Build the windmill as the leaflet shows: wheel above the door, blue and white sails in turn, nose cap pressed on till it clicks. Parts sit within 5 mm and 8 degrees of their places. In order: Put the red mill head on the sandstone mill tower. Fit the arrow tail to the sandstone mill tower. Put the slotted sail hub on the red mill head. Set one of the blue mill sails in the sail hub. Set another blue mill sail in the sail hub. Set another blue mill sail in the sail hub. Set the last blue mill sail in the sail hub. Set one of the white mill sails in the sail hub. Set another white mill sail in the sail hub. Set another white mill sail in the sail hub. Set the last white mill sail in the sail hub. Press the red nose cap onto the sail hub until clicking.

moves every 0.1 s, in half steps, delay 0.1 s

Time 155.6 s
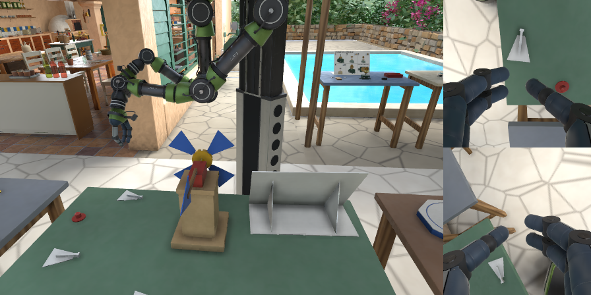C526 R372594591452586514552515584018t500482646i512517646m488517646e480595611 L391625523501600504476504403018t500518645i512483646m488483646e481571530

R502560501e504554501 L503560499e496550499
R502564501e506554502 L503564499e498552499
R504560501e504554501 L503560499e498552499
R504556499e502554501 L503556499e498552499
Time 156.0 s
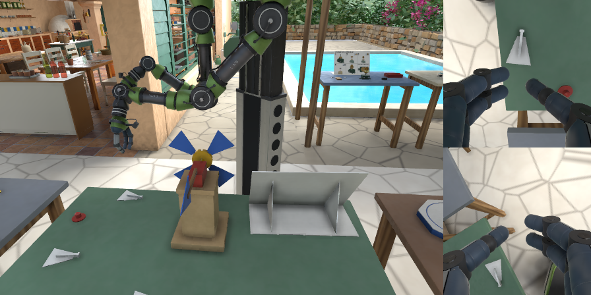C526 R372603591452586514552515584018t500482646i512517646m488517646e481603611 L391634523501600504476504403018t500518645i512483646m488483646e481579530

R504550499e498554499 L503550499e498552499
R503552499e498554499 L502552501e498552499
R503550499e496554499 L502550501e498552499
R503552499e498554499 L504552501e498552499
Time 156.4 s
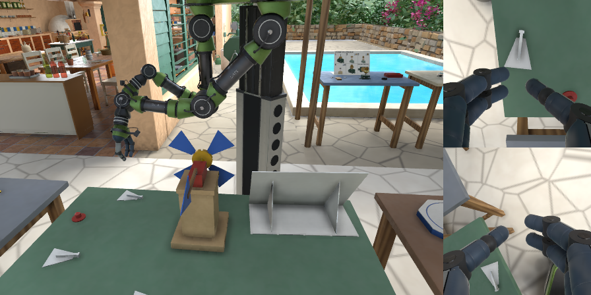C526 R372612591452586514552515584018t500482646i512517646m488517646e481612611 L391644523501600504476504403018t500518645i512483646m488483646e481587530

R504550499e498554499 L504550499e498552499
R504550501e498554499 L504550499e498552499
R504552501e500554500 L503552499e498552499
R502552501e498554499 L503552499e498552499
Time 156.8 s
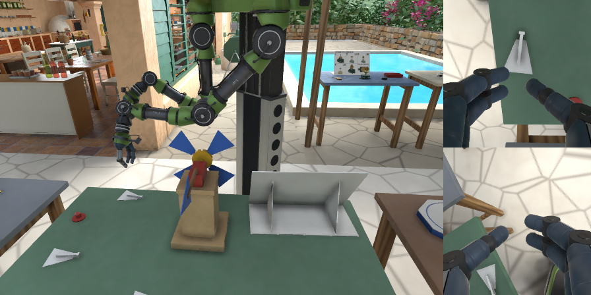C526 R372620591452586514552515584018t500482646i512517646m488517646e481620611 L391652523501600504476504403018t500518645i512483646m488483646e481596530

R503550499e496554499 L502550501e498552499
R503550499e498554499 L502552501e498552499
R503552499e498554499 L502552501e498552499
R503552499e500554500 L503552499e498552499
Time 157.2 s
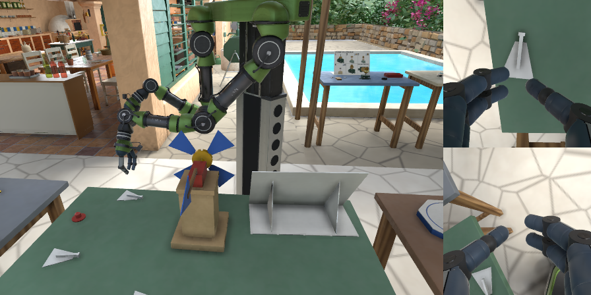C526 R372629591452586514552515584018t500482646i512517646m488517646e481629611 L391661523501600504476504403018t500518645i512483646m488483646e481605530

R504552501e498554499 L503550499e498552499
R504552501e498554499 L503552499e498552499
R504552501e498554499 L504552499e498552499
R503550499e498554499 L504552501e498552499
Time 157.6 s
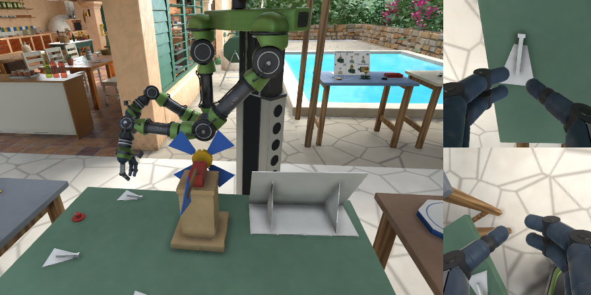C526 R372638591452586514552515584018t500482646i512517646m488517646e481638611 L391670523501600504476504403018t500518645i512483646m488483646e481613530

R503550499e498554499 L502550501e498552499
R503546499e494554498 L502548501e498552499
R503540499e490556499 L503540499e498552499
R502530501e490546499 L503530499e498542499
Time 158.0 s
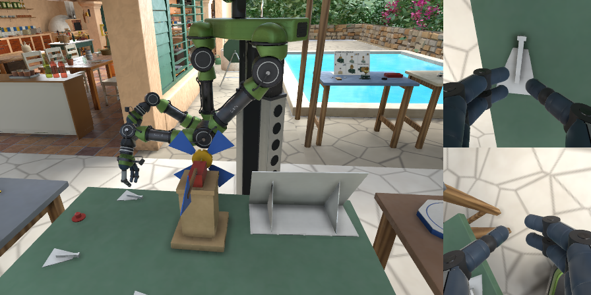C526 R372646591452586514552515584018t500482646i512517646m488517646e481647611 L391678523501600504476504403018t500518645i512483646m488483646e481622530

R502518501e492530499 Le498526499
hold
hold
hold
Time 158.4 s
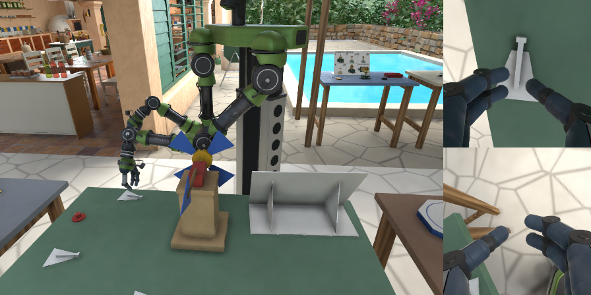C526 R372650591452586514552515584018t500482646i512517646m488517646e480652611 L391682523501600504476504403018t500518645i512483646m488483646e481628530

L504528501500502500500
L504552501
L504566501
L502562501
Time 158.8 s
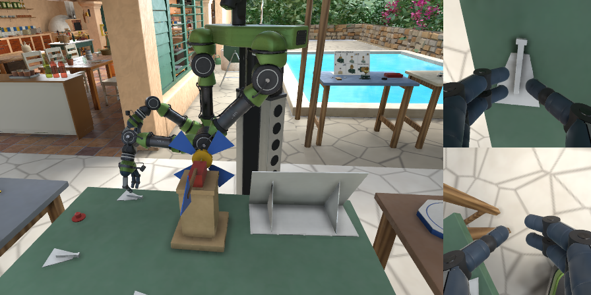C526 R372650591452586514552515584018t500482646i512517646m488517646e480652611 L391687523501600504475504403018t500518645i512483646m488483646e481628530

L502546501
L503532499
L503516499
hold
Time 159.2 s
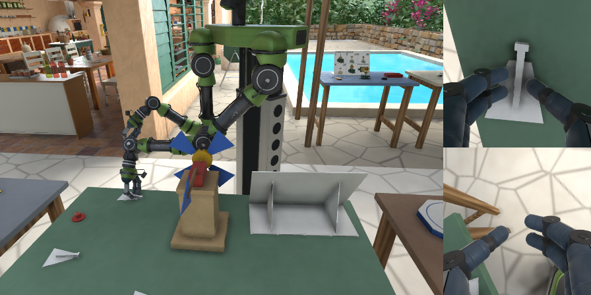C526 R372650591452586514552515584018t500482646i512517646m488517646e480652611 L391695523501600504475504403018t500518645i512483646m488483646e480627530

Lt500500501
L504502501
Lt500501501
R503498499
Lt500496500i500504500m500504500
hold
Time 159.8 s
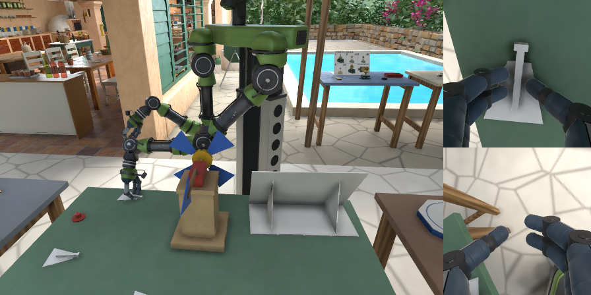C526 R372650591452586514552515584018t500482646i512517646m488517646e480652611 L391695523501600504475504403017t500518645i512483646m488483646e481627530

Lt500495500m500504500
Lt500496500i500504500m500505500
Lt500496500i500504500
Lt500496500m500505500
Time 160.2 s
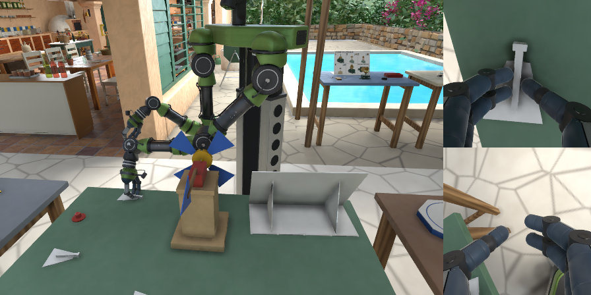C526 R372650591452586514552515584018t500482646i512517646m488517646e480652611 L391695523501600504475504403008t500513645i512488646m488488647e480627530

Lt500496500i500499500m500499500
Lt500494497i500505498m500505497
L504504499t500487493i500511495m500512494
Lt500482490i500517493m500518492
Lm500516493
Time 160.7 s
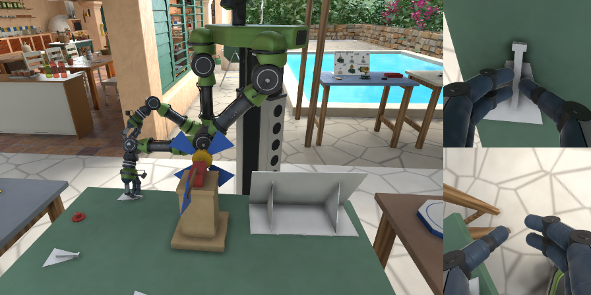C526 R372650591452586514552515584018t500482646i512517646m488517646e480652611 L391695523501600504475504403003t500510644i512489646m488489646e481627530

hold
L504492499
L504478499i500515493
L504448499498500499500
L509412497493502502500
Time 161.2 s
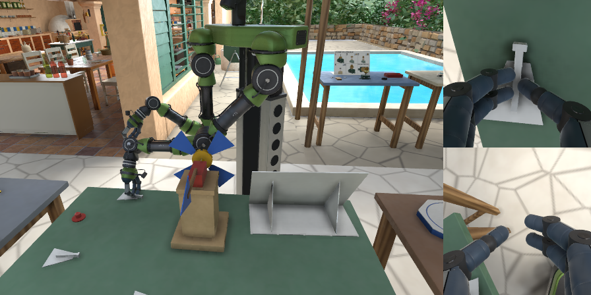C526 R372650591452586514552515584018t500482646i512517646m488517646e480652611 L391693523501600504475504403002t500509644i512490646m488490646e481628530

L525394495482502503500
L547398492471504505500
L564412490460502506500
L576428485455500508500
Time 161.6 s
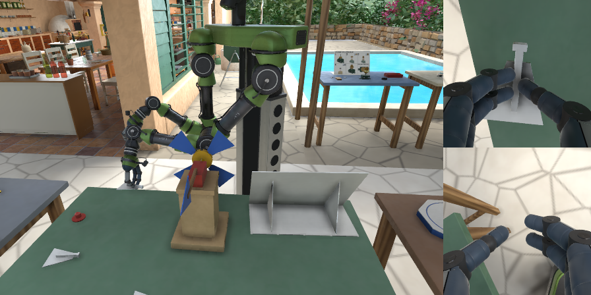C526 R372650591452586514552515584018t500482646i512517646m488517646e480652611 L395678522499600494473494404002t500509644i512490646m488490646e485631531

L581438484453498510500
L583444483453498510500
L585448484453498510500
L585448484452498512500
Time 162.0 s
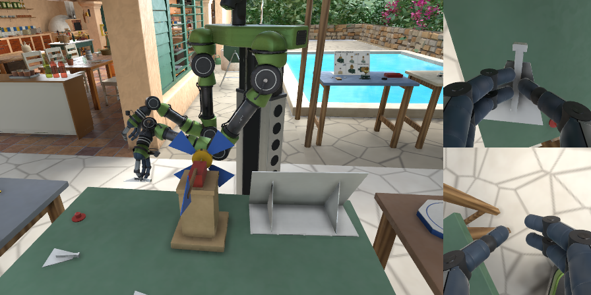C526 R372650591452586514552515584018t500482646i512517646m488517646e480652611 L407668519494595469475468409002t500509644i512490646m488490646e496639534

L585448484452498512500
L583448483452498512500
L584448481453498510500
L584450481453498510500
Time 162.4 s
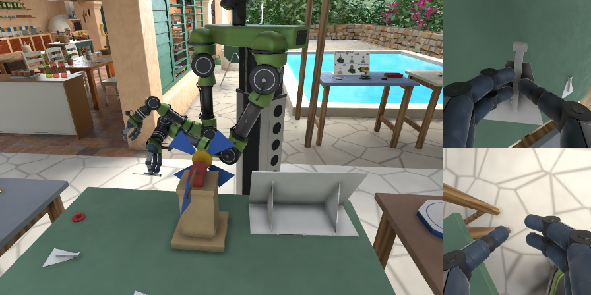C526 R372650591452586514552515584018t500482646i512517646m488517646e479652611 L421659516488583446478444420002t500509644i512490646m488490646e509645535

L584450481453498510500
L581450482453498510500
L581450482453498510500
L580450482453498510500
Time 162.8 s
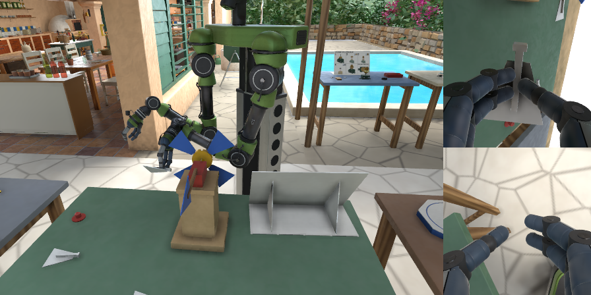C526 R372650591452586514552515584018t500482646i512517646m488517646e479652611 L434651513485566426482425437002t500509644i512490646m488490646e521649533

L580450480452498512500
L580450480452498512500
L580450480452498512500
L580452480453498510500
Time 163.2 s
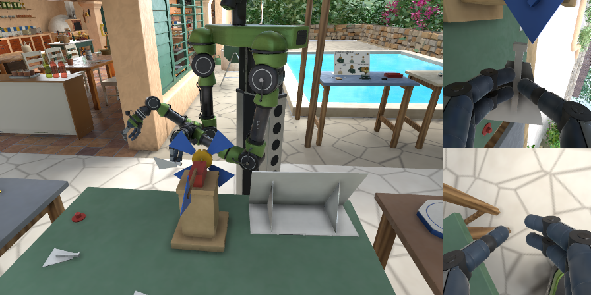C526 R372650591452586514552515584018t500482646i512517646m488517646e479652611 L446642510482543412488410458002t500509644i512490646m488490646e533652530

L579452477453500510500
L578450475453500510500
L569454464457500509500
L552464450466500508500
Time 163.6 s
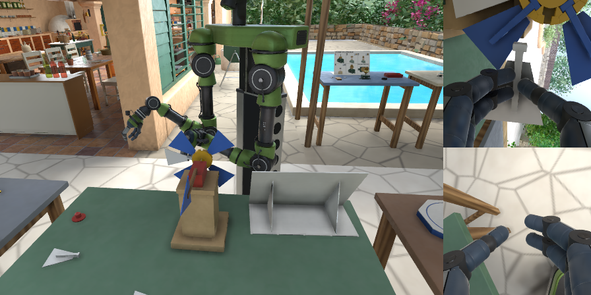C526 R372650591452586514552515584018t500482646i512517646m488517646e479652611 L459634506480518404493402483002t500509644i512490646m488490646e545652523

L533476452477500505500
L517488468
L507494485
hold
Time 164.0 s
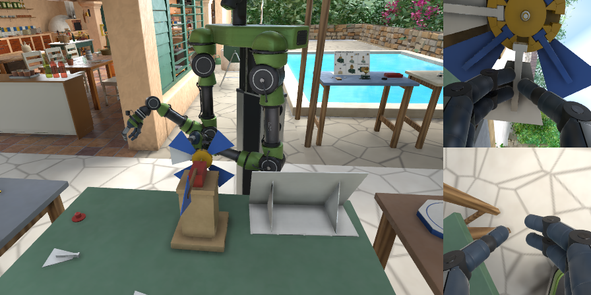C526 R372650591452586514552515584018t500482646i512517646m488517646e479652611 L464629499480505402495400496002t500509644i512490646m488490646e554652519

hold
hold
L502498492t500484492
L501498485503502499500
L501498484
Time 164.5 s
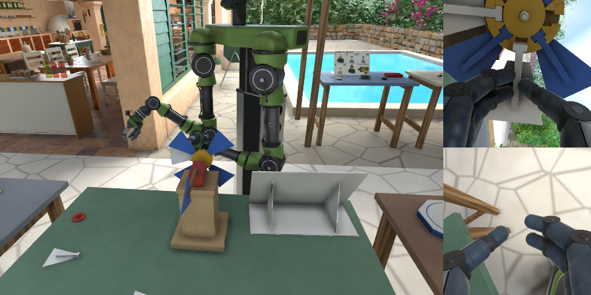C526 R372650591452586514552515584018t500482646i512517646m488517646e479652611 L464629499480505402495400496002t500509644i512490646m488490646e555652519

L501498485
L501500490
L501500492502500501500
hold
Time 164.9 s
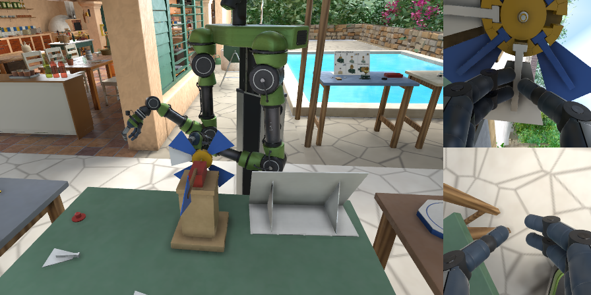C526 R372650591452586514552515584018t500482646i512517646m488517646e479652611 L464629496479506402495400495002t500509644i512490646m488490646e556652519

L503498497
L503498497500498500500
L503498497500496500500
L501498496500490500500
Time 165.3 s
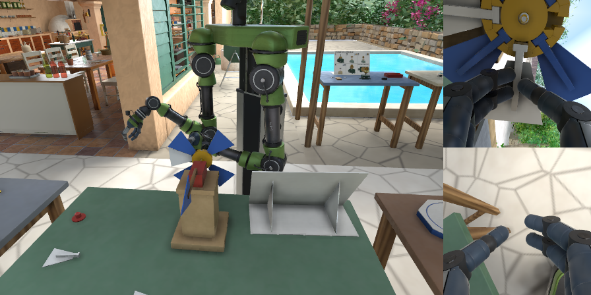C526 R372650591452586514552515584018t500482646i512517646m488517646e479652611 L464629495479507402495400494002t500509644i512490646m488490646e556652519

L499498496500486500500
L498500493500486500500
L497500491498486499500
hold
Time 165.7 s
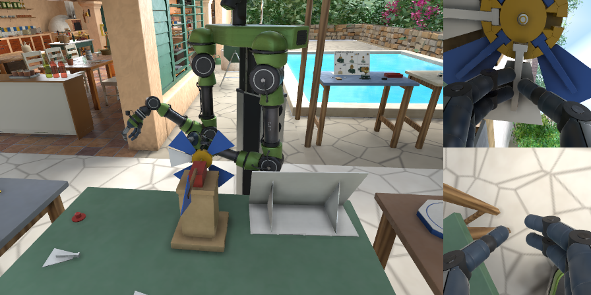C526 R372650591452586514552515584018t500482646i512517646m488517646e479652611 L464629494485507401495400494002t500509644i512490646m488490646e553652521

hold
hold
hold
L501498496i500516492
L501498492
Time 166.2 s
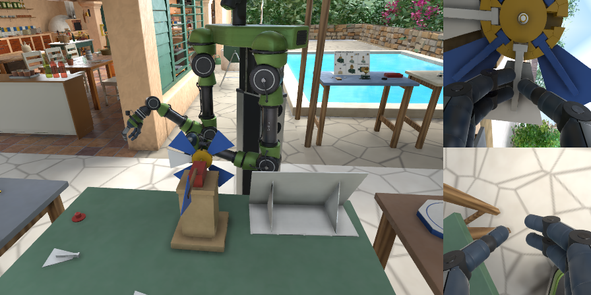C526 R372650591452586514552515584018t500482646i512517646m488517646e479652611 L463629493490506401495400494002t500509644i512490646m488490646e551652521

L501500490
L501500490
L502500492
L502498494
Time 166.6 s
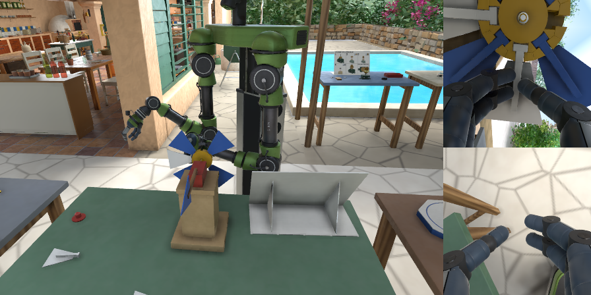C526 R372650591452586514552515584018t500482646i512517646m488517646e479652611 L463629492489506401495400494002t500509644i512490646m488490646e551652522

L502498494
hold
hold
L503500499
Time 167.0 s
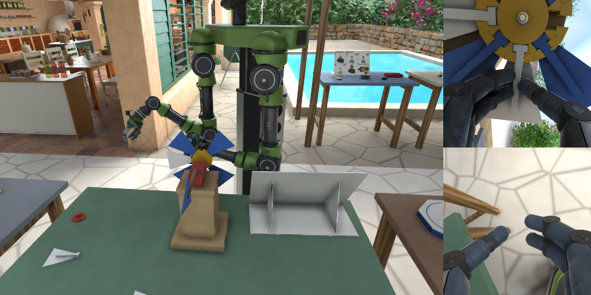C526 R372650591452586514552515584018t500482646i512517646m488517646e479652611 L463629491490506401495400494002t500509644i512490645m488490646e551652522

hold
hold
hold
Lt500492497i500508497m500508497
L502498501t500499500i500501500m500501500
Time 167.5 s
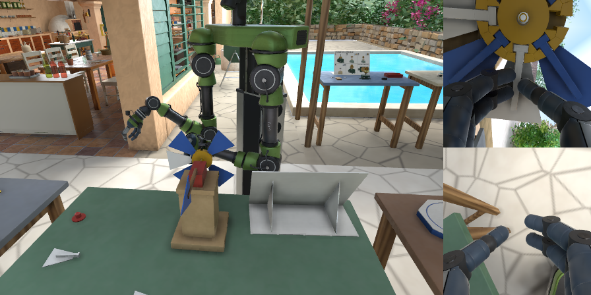C526 R372650591452586514552515584018t500482646i512517646m488517646e479652611 L463629491490506401495400494002t500509644i512490645m488490646e551652522

L503498503t500502500i500499500m500499500
Lt500503500i500497500m500497500
L503500503t500503499i500497499m500496499
L503500505t500503500i500497500
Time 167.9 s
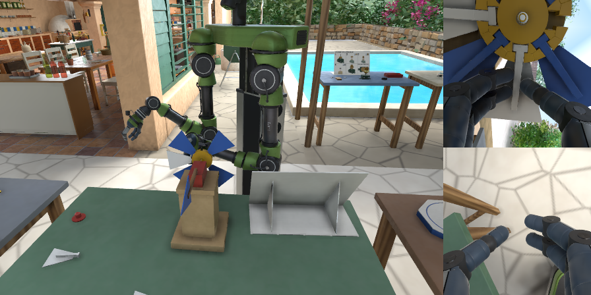C526 R372650591452586514552515584018t500482646i512517646m488517646e479652611 L463629491489506401495400494008t500512644i512488646m488487646e551652522

L504498514t500502500i500498500m500498500
L505496529
L511492563
L518486588
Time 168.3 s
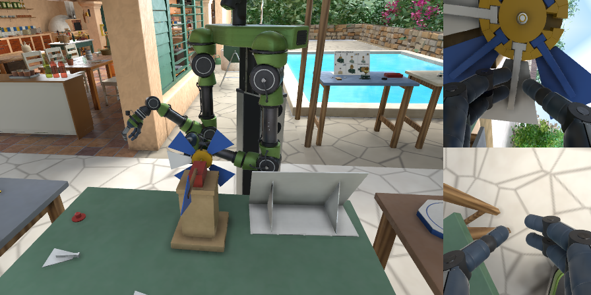C526 R372650591452586514552515584018t500482646i512517646m488517646e479652611 L463629494489506401495400494012t500514644i512485646m488484646e551652521

L537464579t500502500i500499500m500499500
L557442550t500503501i500499501
L566432517i500498501
L560438496t500502501
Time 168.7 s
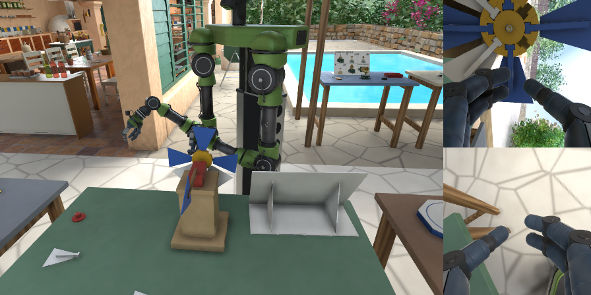C526 R372650591452586514552515584018t500482646i512517646m488517646e479652611 L469623506489506401495400494015t500516645i512484646m488484646e549652521

L540458492
hold
hold
hold
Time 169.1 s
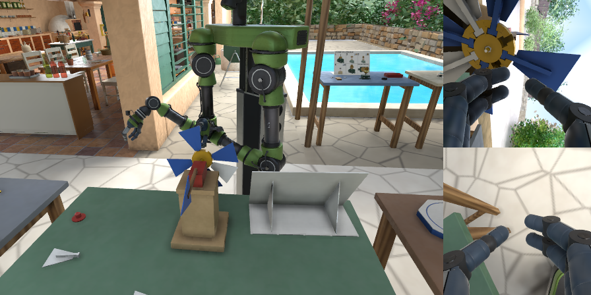C526 R372650591452586514552515584018t500482646i512517646m488517646e479652611 L475617505489506401495400494017t500517645i512483647m488484646e553652518

hold
hold
hold
hold
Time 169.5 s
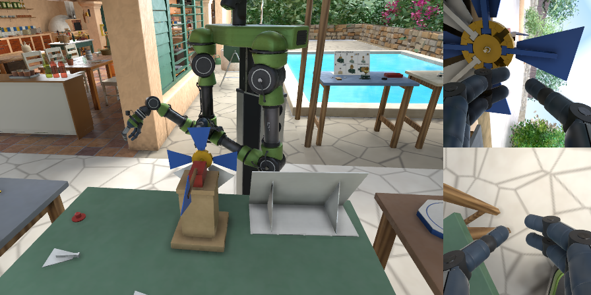C526 R372650591452586514552515584018t500482646i512517646m488517646e479652611 L475616505489506401495400494017t500518645i512483647m488484646e553652518

hold
B501498504
B502494512
L502498501 B503489521
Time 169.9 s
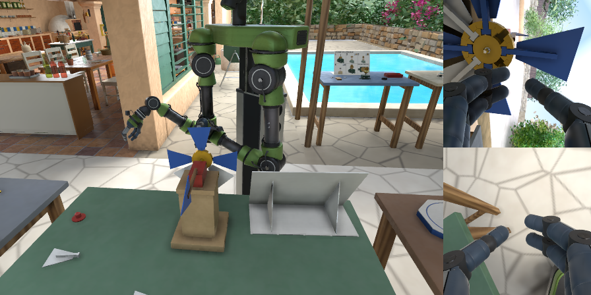C526 R372650590451586514551515585018t500482646i512517646m488517646e479652611 L475616505490506401495400494017t500518645i512483647m488484646e553652518

B504485529
B506481537
B507477545
B508473552
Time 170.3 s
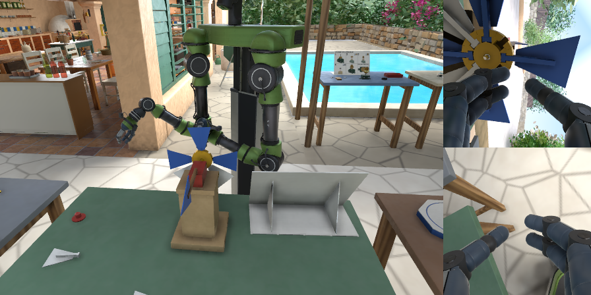C526 R366650580450586509543515589018t500482646i512517646m488517646e472652610 L477616504499506400496400494017t500518645i512483647m488484646e553652524

B510470559
B511467565
B512464571
B513461575
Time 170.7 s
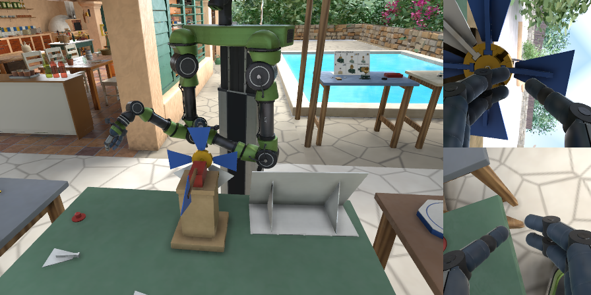C526 R357650559449586500527515595018t500482646i512517646m488517646e456652608 L479616504517506402497400493017t500518645i512483647m488484646e551652536

B514460579
B514459582
B515457585
B515456586
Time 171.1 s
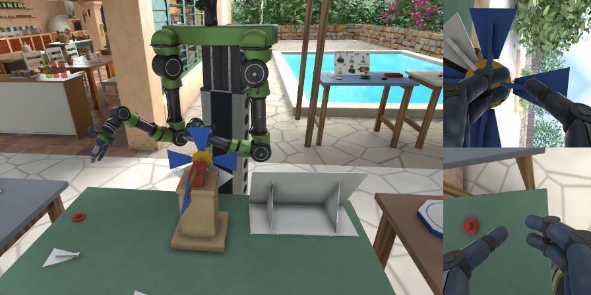C526 R350650529451586489504515599018t500482646i512517646m488517646e437652600 L482616504539506408498400493017t500518645i512483647m488484646e545652552

B515456586
B515457586
B515458584
B515459582
